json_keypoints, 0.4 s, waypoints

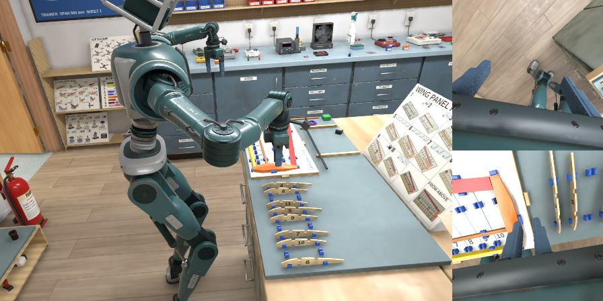R 388 -304 85, 0 0 -100, -18 -98 0, 17. L 332 445 193, 0 1 -100, 40 -92 -1, 110. Base. Camera 60 -1142 637, 16 86 -49, 97 -22 -6
{"right": {"points": [388.1, -303.6, 205.0, 391.7, -285.8, 85.0, 385.2, -322.0, 85.1]}, "left": {"points": [332.2, 444.2, 313.2, 358.2, 385.5, 192.8, 306.5, 504.8, 193.6]}, "base": [0.0, 0.0, 0.000]}

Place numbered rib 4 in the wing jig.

{"right": {"points": [378.9, -358.5, 188.4, 382.2, -341.0, 68.4, 375.7, -377.2, 68.5]}, "left": {"points": [332.4, 444.2, 313.1, 358.3, 385.6, 192.6, 306.7, 504.9, 193.6]}, "base": [0.0, -0.1, 0.000]}
